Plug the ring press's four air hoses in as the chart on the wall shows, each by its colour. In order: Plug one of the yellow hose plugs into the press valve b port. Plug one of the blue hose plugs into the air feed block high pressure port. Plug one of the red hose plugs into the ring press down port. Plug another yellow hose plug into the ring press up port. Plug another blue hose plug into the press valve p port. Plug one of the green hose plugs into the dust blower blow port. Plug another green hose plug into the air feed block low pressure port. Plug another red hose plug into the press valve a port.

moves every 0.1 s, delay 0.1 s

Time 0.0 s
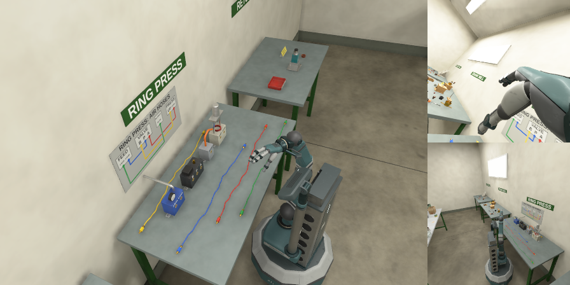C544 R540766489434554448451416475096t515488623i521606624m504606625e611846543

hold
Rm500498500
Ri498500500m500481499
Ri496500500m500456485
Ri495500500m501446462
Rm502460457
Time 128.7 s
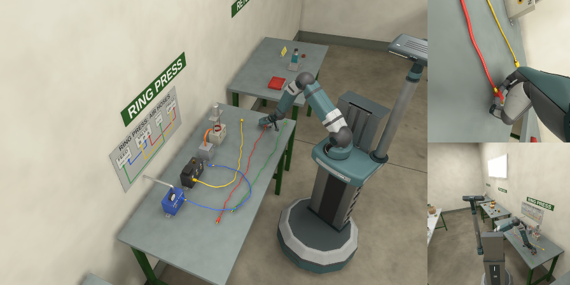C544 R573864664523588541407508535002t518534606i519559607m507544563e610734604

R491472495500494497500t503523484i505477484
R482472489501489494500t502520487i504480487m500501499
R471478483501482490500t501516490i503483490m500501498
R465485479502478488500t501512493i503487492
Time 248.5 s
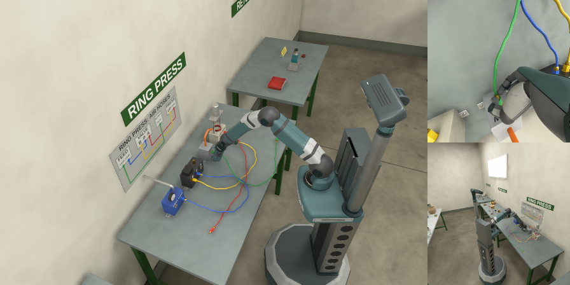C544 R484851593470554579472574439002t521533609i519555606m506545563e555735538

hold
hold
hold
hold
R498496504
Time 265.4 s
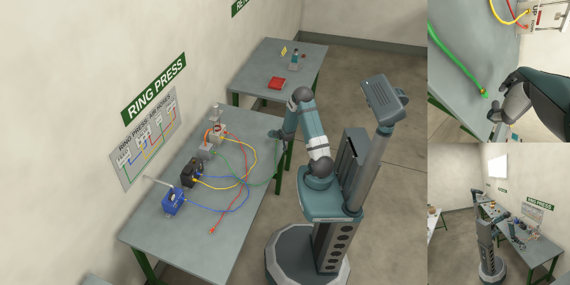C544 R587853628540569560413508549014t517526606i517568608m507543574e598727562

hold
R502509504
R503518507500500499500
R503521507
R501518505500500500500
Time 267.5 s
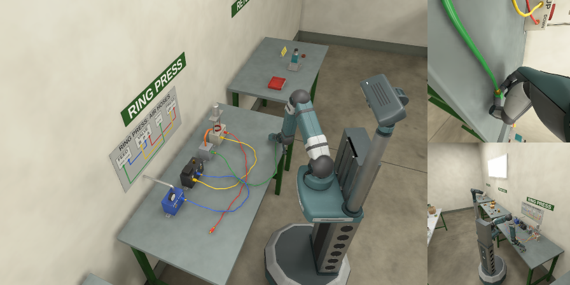C544 R588863631541569560413509549003t517533605i518560607m507543571e597736569

Rm500500497
Rm500500497
Ri506476482m500500497
hold
Rm500500497
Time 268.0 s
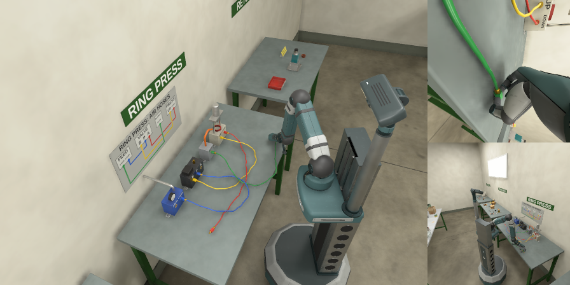C544 R588863631541569560413509549002t518534606i518560608m507543566e597736569

hold
hold
R501490500m500501499
R500477500
R495464498500499500500t502522485i505476483m500502499
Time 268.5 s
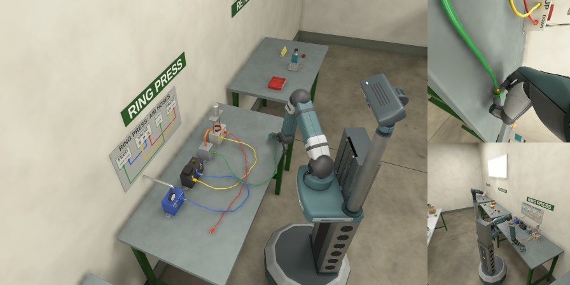C544 R588861631541569560413509549002t519534606i518560608m507544563e597735568

R489458495499497500500t502519488i505479486m500501498
R481454491499495499500t501515491i504482489m500501498
R476452487498494499500t500511494i503486492m500501498
R474452483497493499500m500501500
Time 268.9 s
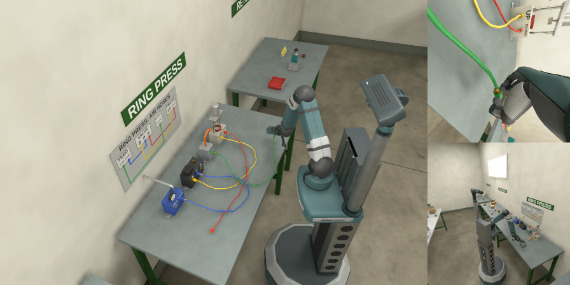C544 R582843628538569561411510544004t519534606i518560608m507545561e598721556

R473453479497493499500t501514492i503484489m500500501
R473455476496492499500t502517490i501482487
R473457473496492498500t502519489i502479485
R474459470495492498500t503522486i506478483
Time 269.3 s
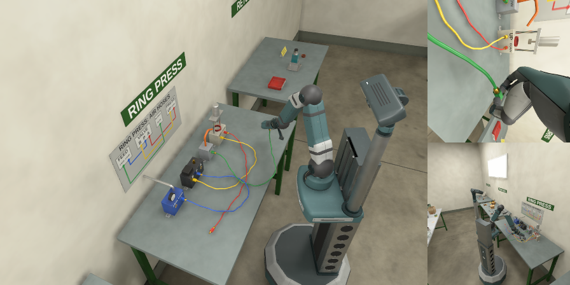C544 R571824619534571562407514534004t518534606i518560608m507546562e599708537

R474459468495491498500t503524484i506476481
R474460467495491498500
R473460466495491498500
R473460466495490498500
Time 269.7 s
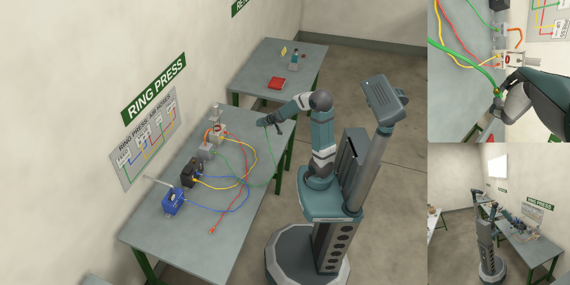C544 R562808605528574561404519521003t518534606i518560608m507546562e605700517

R473460467495490497500
R473462465495489497500
R472465463495489497500
R470470460495487497500
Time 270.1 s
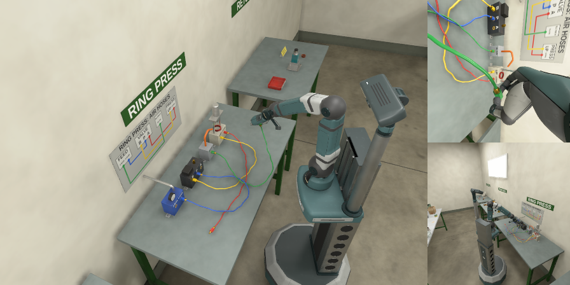C544 R552792591523576561403524506003t518534606i518560608m507546562e613698502

R469475456496486496500
R469483453496485496500
R469489451496485496500
R468493450496484496500
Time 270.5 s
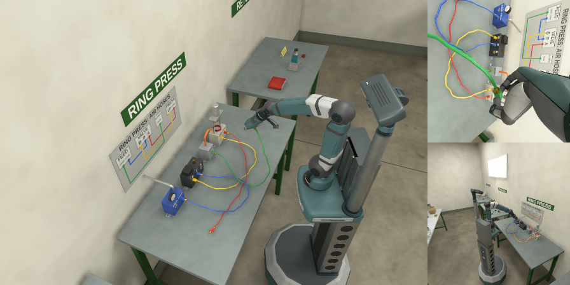C544 R541783573515578561406529485003t518534606i518560608m507546562e620698495

R468495448496483495500
R468496448496483495500
R468496447497483496500
R467497446497483496500
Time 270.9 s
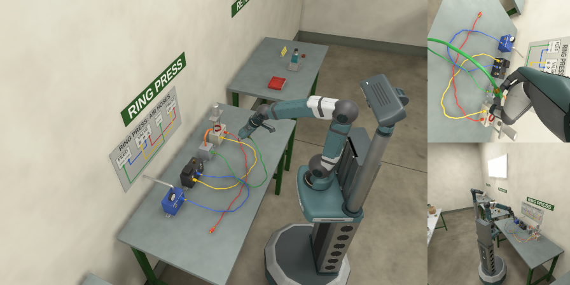C544 R529781553506580560414535463003t518534606i518560608m507546562e623699495

R468498446498483496500
R467503447499483498500
R467507448500483500500
R467512448500484502500
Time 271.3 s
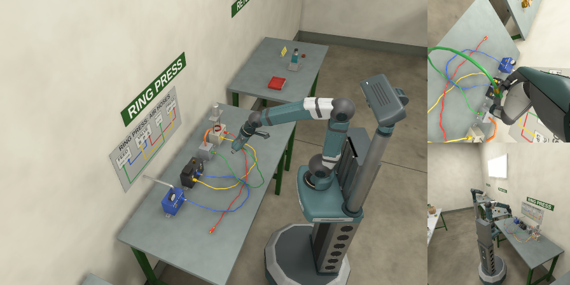C544 R518781532496581559427538443003t518534606i518560608m507546562e620698498

R468517449500485505500
R468522451501486508500
R470525453501487509500
R470527453500488510500
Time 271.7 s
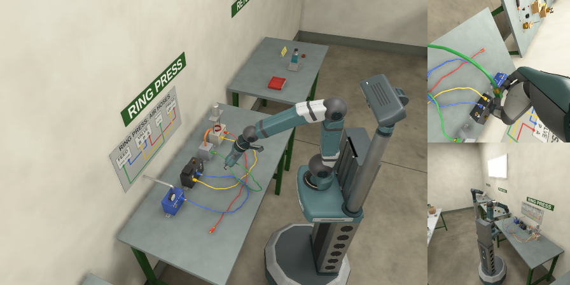C544 R505788513478579558438534430003t518534606i518560608m507546562e613698500

R469528453500489510500
R469528454500489510500
R469529456500490510500
R468532460499491509500
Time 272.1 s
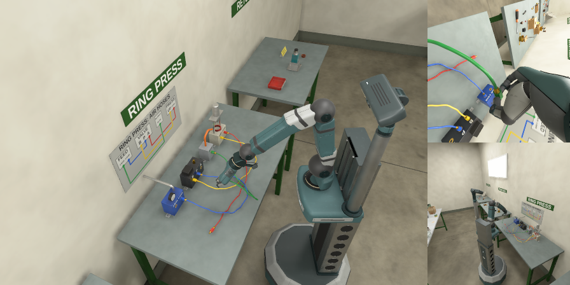C544 R493798496459574553445527420003t518534606i518560608m507546562e602699499

R466536465499493507500
R465540472499495505500
R464543479500496504500
R464545486
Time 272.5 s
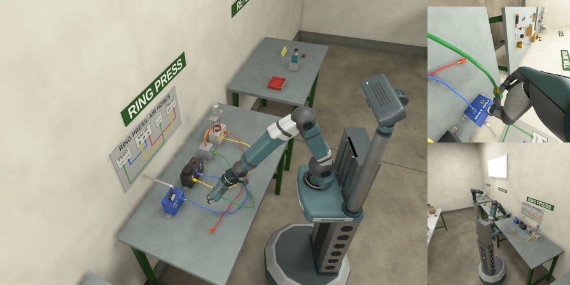C544 R479813483449571548451522416003t518534606i518560608m507546562e583704495

R464547492t503523485i506476480
R464546500500501501500
R463545507500502501500
R462542514500504502500
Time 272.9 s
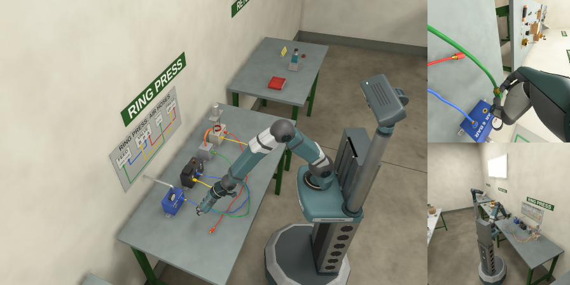C544 R465831481448570548451521416003t518534606i518560608m507546562e562716491

R462540520499505502500
R464537522500505501500
R466534521500504501500
R470525517501503501500
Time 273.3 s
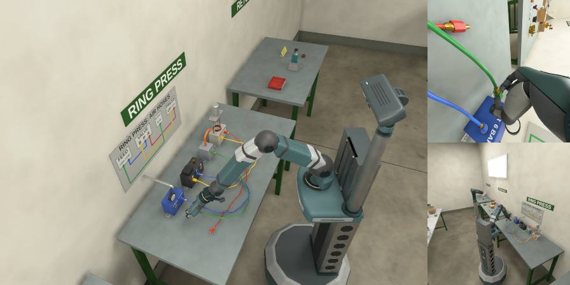C544 R450846488450570551445521419003t518534606i518560608m507546562e547732492

R473517515501502500500
R478509512502501500500
R482506509502500499500
R490502505
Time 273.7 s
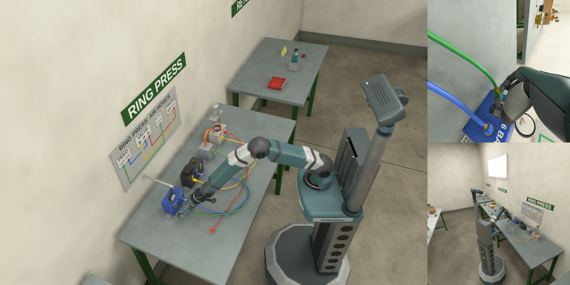C544 R439852494451569553444522420003t518534606i518560608m507546562e540743494

R496500502
R500500501t502520489i505478483
Rt501516491i504481486m500500499
Rt501512494i504484489m500500498
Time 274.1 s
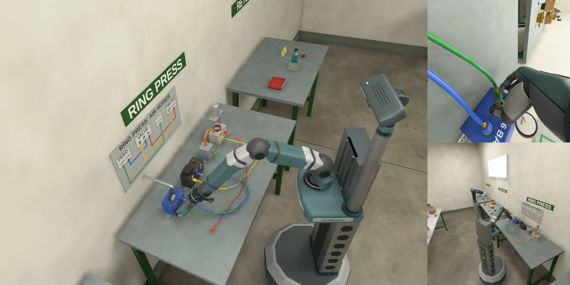C544 R437852495452569554444523420003t518534606i518560608m507546562e539745495

Rt501509496i503487491m500500499
Rm500500501
hold
hold
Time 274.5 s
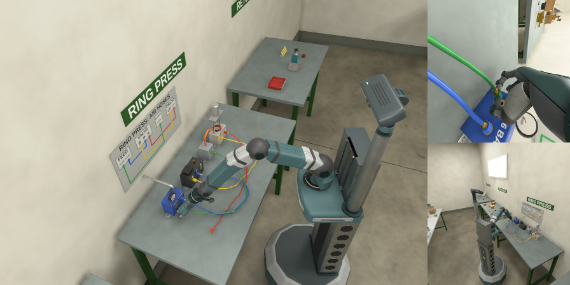C544 R437852495452569554444523420003t517534606i526558607m507546561e538745495

hold
hold
R499500500497503502500
R497499501493507503500t504509496i494489492
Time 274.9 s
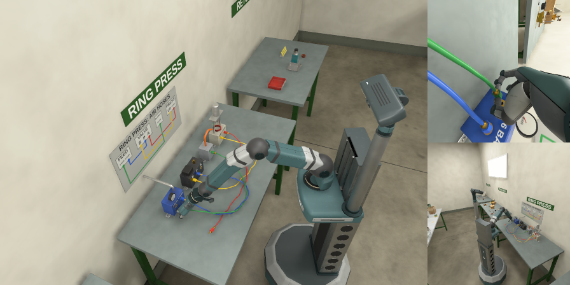C544 R437852495452569554444523420002t516534606i527557607m507546562e538745495

R496498503490510504500
R496498503489510505500
R497499502490509505500
R498499502492507504500t504509496i493488491m500499501
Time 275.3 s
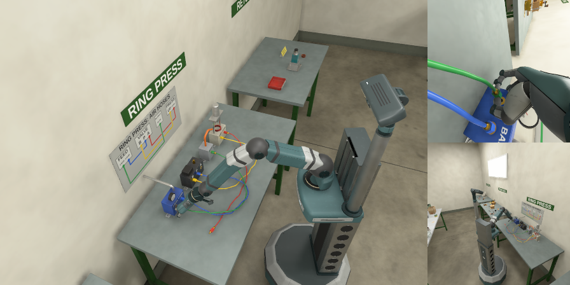C544 R436852495455574550433508427002t517534606i528557607m507546562e538745495

R498499501495504502500
hold
R500500500
Rt503510496i499487492
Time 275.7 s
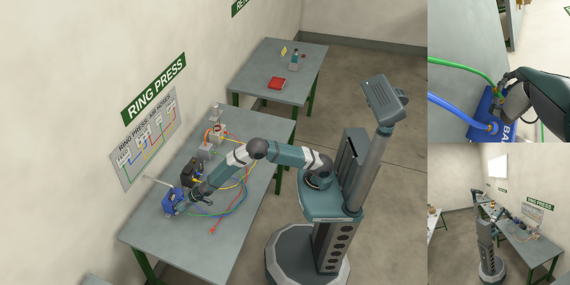C544 R435852496455576548429502430003t520534606i522559607m507545563e538745496

hold
Ri501489493
hold
hold
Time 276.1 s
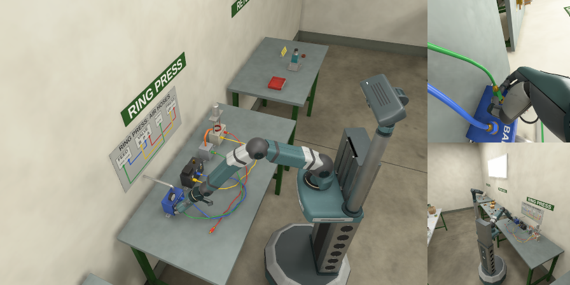C544 R435852496455575548429502430003t522533607i520558607m507545563e538745496

hold
hold
hold
hold
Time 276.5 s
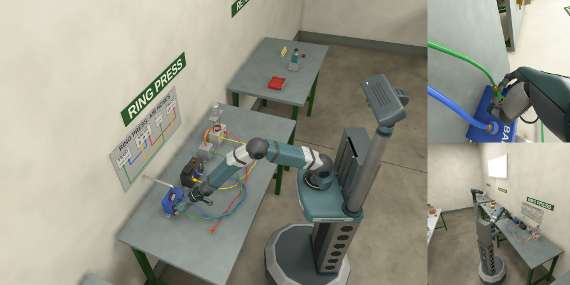C544 R435852496455575548429502430003t522533607i521558607m507545563e538745496

R500500500503497496500
R500500499507494491500
R499500499510490487500
R499500499512487484500t500511495i500489493
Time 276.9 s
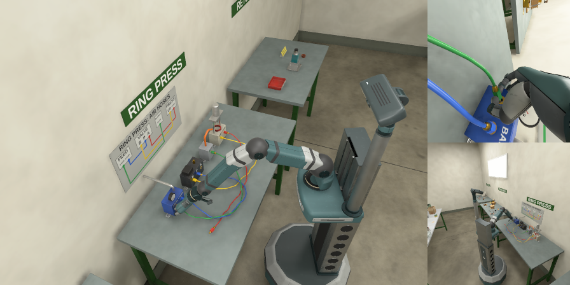C544 R435852496458576551434513426003t522533607i521558607m507545563e538746496

R499499499512486483500t500514493i501487491
R500499499511486484500t500517491i501484489
R500500499509487486500t501519489i504483488
R500500499506490489500t501521488i505481487
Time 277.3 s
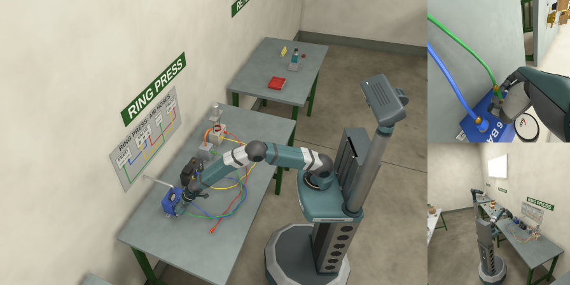C544 R435852495464575556455539420003t522534606i518558607m507545563e537749495

R500500500503495494500t500523486i505479484
R500499500501498498500t500524485i506478483
Rt499520488i505480485m500501499
R500500500t499516491i504483488m500501498
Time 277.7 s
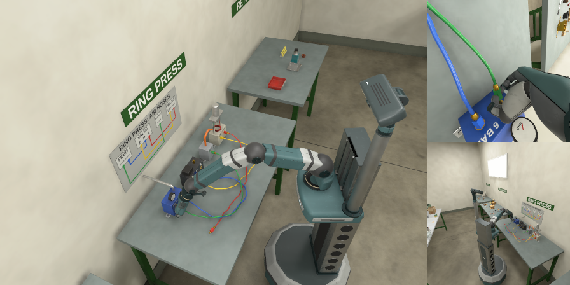C544 R436852495466575557464546419002t523535606i518558607m507545563e535751494

Rt498512494i503486491m500501498
Rt497509496i502489493
Rm500500501
hold
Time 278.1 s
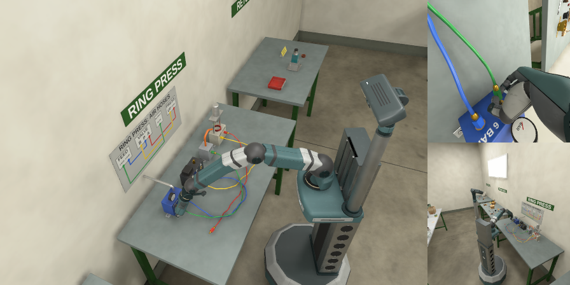C544 R435852495466575557464546419003t521534606i518558607m507546561e535751494

hold
R500500500501497495500
R500501500503495490500
R500502500503493488500
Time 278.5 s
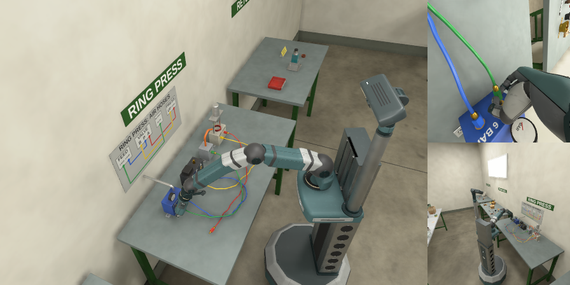C544 R436852495468575557468549419004t521533606i518558607m507546562e535752494

R500501500503494489500t499513493i503487491m500499501
R501500500502496493500t499511494i503488492
Rt498510495i502489493
hold
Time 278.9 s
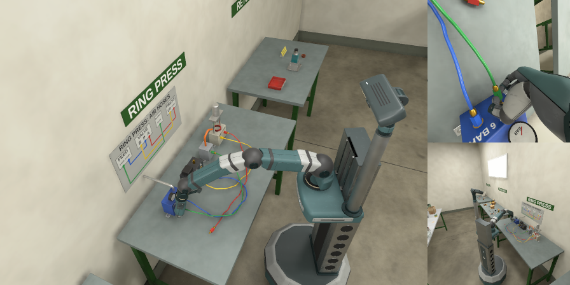C544 R436853495473577558480555419003t521534606i520559607m507545563e533759494

hold
hold
R499500501
R497499502
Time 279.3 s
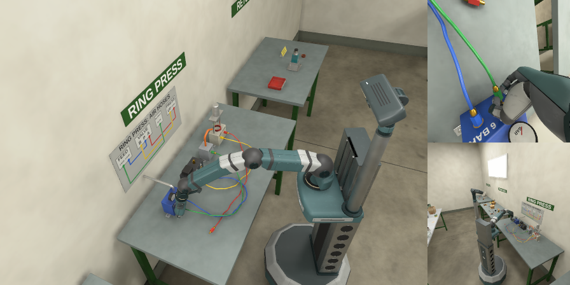C544 R436853495473577558480555419003t520533606i518559607m507545563e533759494

R496500502
R497500502
R497500502
R497499502t500511495i503487492
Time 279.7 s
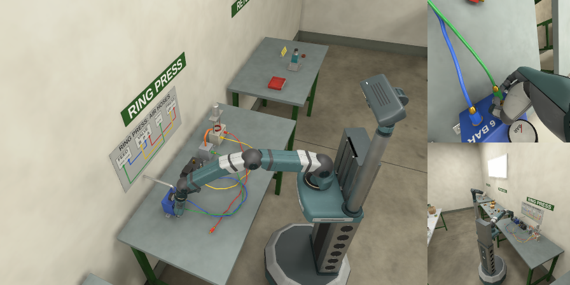C544 R435853496473577558480555419003t520534606i518559607m507545563e532761494

R496500501500501500500t500514493i504485490
R496500500499502501500t500517491i504483488
Rt500519489i505481486
R498499501t500522487i505479484
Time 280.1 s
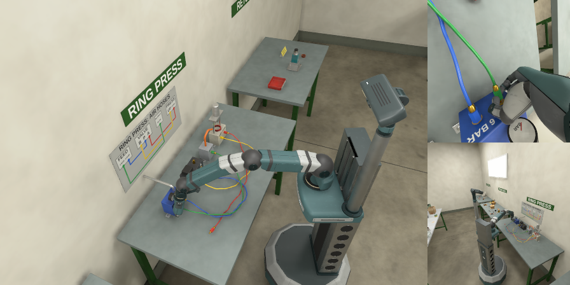C544 R434853496474577558479555419003t521534606i518558607m507545563e532762495

Rt500524485i505477482
Ri506477482
hold
hold
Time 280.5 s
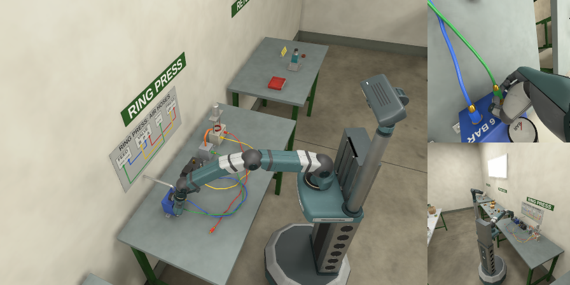C544 R434853497474577559479554419002t521534606i518559607m507545563e532762495

R497499501499502501500
R495499501498504501500
R494499501499504501500
R494499502
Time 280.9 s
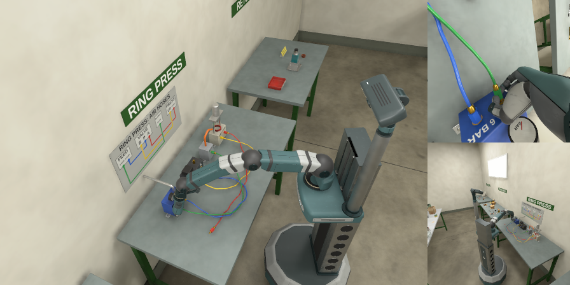C544 R433853497475577558476553419002t522535605i518559607m507545563e532763495

R494498502
R495498501
hold
hold
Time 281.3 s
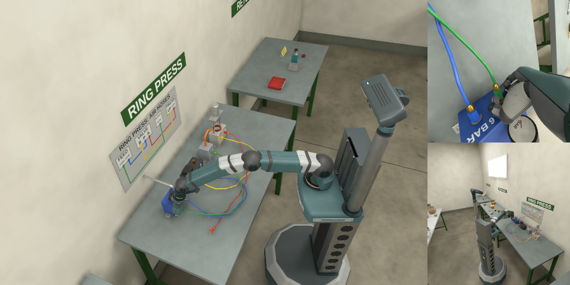C544 R433853497476577558475553419002t522535605i518558607m507545563e531764495

R495498501
hold
Rt498522486i506477481
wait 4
R496498502
R496498503t497522486
R495498503
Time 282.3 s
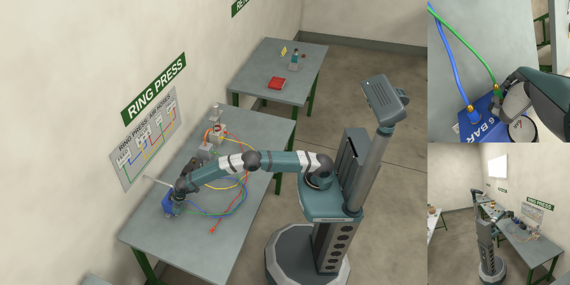C544 R433853497476577558475553419002t522535605i518558607m507545563e531764495

R494498504
hold
Rt499523484i505477483
hold
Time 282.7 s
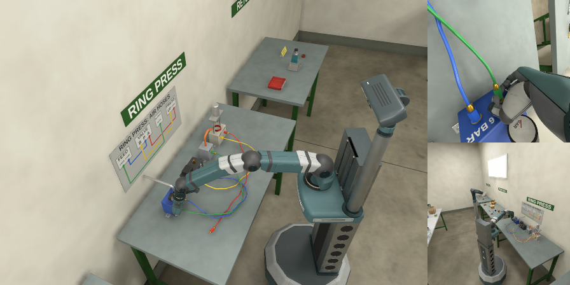C544 R433853497476577559475553419002t522535605i518559607m507545563e531764495

hold
hold
hold
hold
